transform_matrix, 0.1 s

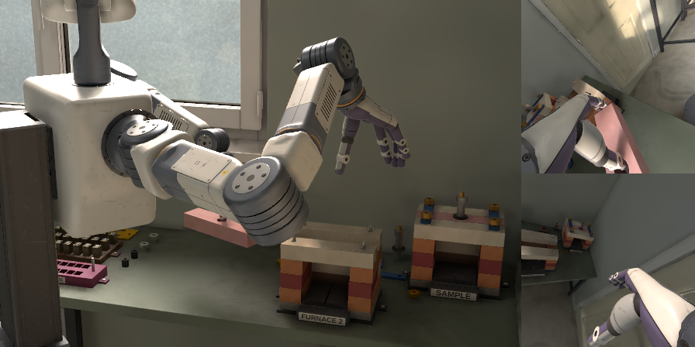R 420 -380 491, 0 0 -100, 100 0 0, 96, tips 15 -12 123, 21 106 124, 4 106 125, -13 107 122, -28 104 102. L 451 132 191, 0 0 -100, -30 95 0, 93, tips 15 6 124, 24 -103 125, 7 -102 126, -10 -41 57, -22 -41 52. Base. Camera -459 -1431 896, 50 81 -30, 85 -53 0
right matrix: 0.001 1.000 -0.001 0.420 1.000 -0.001 0.000 -0.380 0.000 -0.001 -1.000 0.491; gripper: 0.096; thumb: 0.015 -0.012 0.123; index: 0.021 0.106 0.124; middle: 0.004 0.106 0.125; ring: -0.013 0.107 0.122; little: -0.028 0.104 0.102
left matrix: -0.953 -0.304 0.002 0.451 -0.304 0.953 -0.001 0.132 -0.002 -0.002 -1.000 0.191; gripper: 0.093; thumb: 0.015 0.006 0.124; index: 0.024 -0.103 0.125; middle: 0.007 -0.102 0.126; ring: -0.010 -0.041 0.057; little: -0.022 -0.041 0.052
base: 0.000 0.000 0.000

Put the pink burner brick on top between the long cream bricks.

right matrix: 0.001 1.000 -0.001 0.420 1.000 -0.001 0.001 -0.381 0.001 -0.001 -1.000 0.491
left matrix: -0.929 -0.371 0.001 0.487 -0.371 0.929 0.003 0.100 -0.002 0.002 -1.000 0.228; gripper: 0.079; thumb: 0.017 -0.042 0.122; index: 0.023 -0.076 0.128; middle: 0.006 -0.080 0.125; ring: -0.011 -0.042 0.057; little: -0.021 -0.042 0.051
